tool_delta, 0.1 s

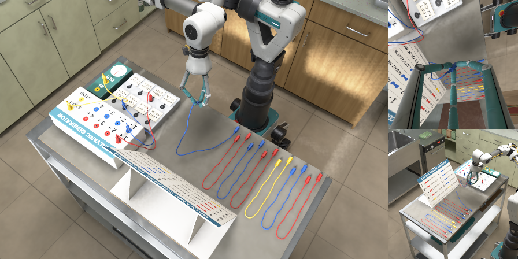R 23 951 736, 1 98 -19, 100 0 5, 11, tips 0 -9 198, 13 8 198, -9 6 198. Base. Camera 1157, 1 84 55, 100 -1 0

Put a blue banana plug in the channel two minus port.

R500432496507488495490t500514495i481488491m518488492 B500500500
